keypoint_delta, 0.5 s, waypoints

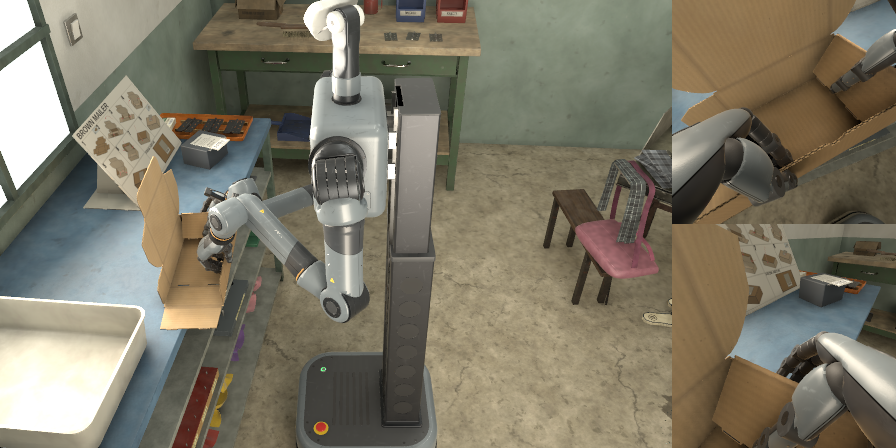R -410 1098 1450, -55 82 -12, -20 2 98, 67, tips 18 -7 123, 26 76 125, 6 76 124, -15 76 121. L -327 1091 1267, 30 91 28, 95 -29 -5, 0, tips 17 -37 123, 24 -51 125, 6 -52 125, -13 -52 121. Base. Camera 1981, -1 61 79, 100 2 0

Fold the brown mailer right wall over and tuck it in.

R500501497499503514503500493t499501500i500490500m500490500r500490500 L499501500502499500502499500t505470486i499518491m500505497r500504498 B500500500
